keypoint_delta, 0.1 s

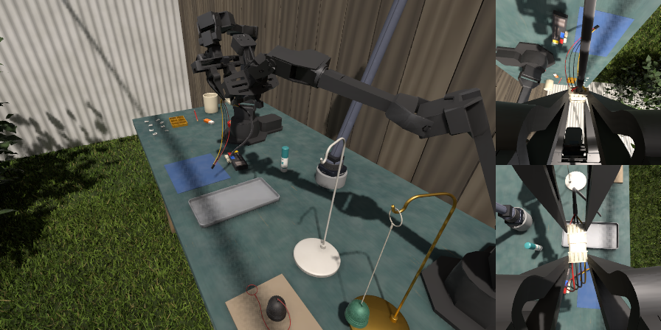R -64 229 743, 23 91 -33, -83 0 -56, 22. L -35 228 701, -46 62 63, -81 -1 -58, 22. Camera 526, -1 53 85, 100 1 0

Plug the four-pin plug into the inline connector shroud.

R500500499492500494508500505 L499500499505500503497500498
